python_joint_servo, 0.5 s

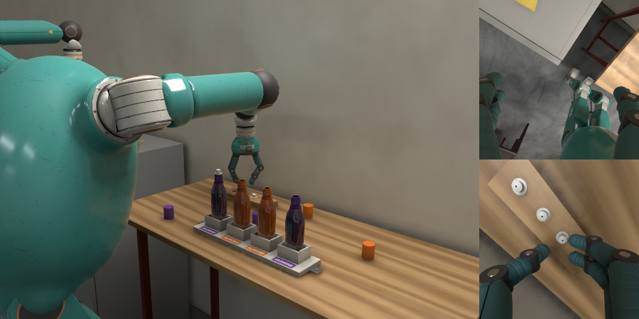R joints 111 32 -95 67 101 -72 -88, 578 -32 67, 0 0 -100, -82 58 -1, 22, tips 0 -20 145, 12 19 146, -12 18 146. L joints 95 137 -61 131 -58 92 -39, 258 429 297, -1 0 -100, 49 -87 0, 126, tips 0 75 145, 12 -74 147, -12 -74 147. Torso joints 423. Base. Camera -402 -961 501, 69 67 -26, 70 -72 0
right.servo_j([1.938, 0.557, -1.663, 1.169, 1.766, -1.259, -1.540])
right.gripper.move(0.022)
right.move_thumb(0.000, -0.020, 0.145)
right.move_index(0.012, 0.019, 0.146)
right.move_middle(-0.012, 0.018, 0.146)
left.servo_j([1.661, 2.390, -1.056, 2.289, -1.019, 1.602, -0.676])
left.gripper.move(0.126)
left.move_thumb(0.000, 0.075, 0.145)
left.move_index(0.012, -0.074, 0.147)
left.move_middle(-0.012, -0.074, 0.147)
torso.move(0.423)
base.move(0.000, 0.000, 0.000)

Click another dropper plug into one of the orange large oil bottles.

right.servo_j([1.901, 0.525, -1.697, 1.137, 1.757, -1.207, -1.547])
right.gripper.move(0.014)
right.move_thumb(0.000, -0.016, 0.145)
right.move_index(0.012, 0.016, 0.146)
right.move_middle(-0.012, 0.015, 0.146)
left.servo_j([1.661, 2.389, -1.057, 2.290, -1.020, 1.601, -0.676])
